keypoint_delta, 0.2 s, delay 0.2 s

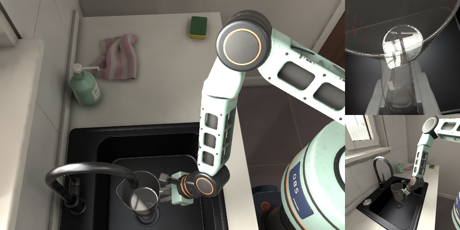R -26 1012 252, -60 80 -1, -1 0 100, 22. Camera 1809, 1 88 47, 100 -1 0

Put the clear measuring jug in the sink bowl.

R494581484499498514498498472
